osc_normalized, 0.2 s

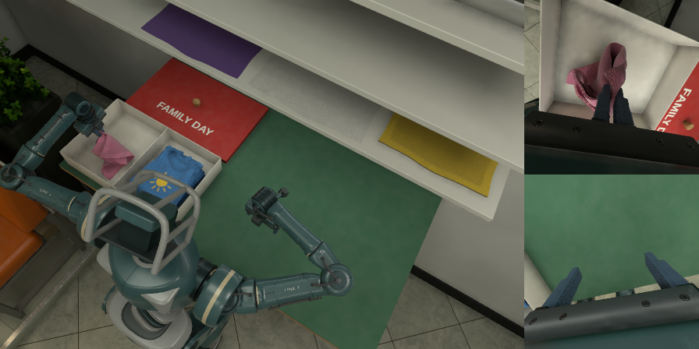R 343 -173 179, 9 3 -100, -8 -100 -3, 101. L 316 540 171, 14 6 -99, 99 6 14, 7. Base. Camera -132 -388 1420, 44 22 -87, 53 -85 5

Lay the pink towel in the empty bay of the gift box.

[0.000, 0.000, 0.000, 0.000, 0.000, 0.000, -0.83, 0.108, 0.014, -0.069, -0.010, 0.080, -0.039, 0.91, 0.000, 0.000, 0.000]
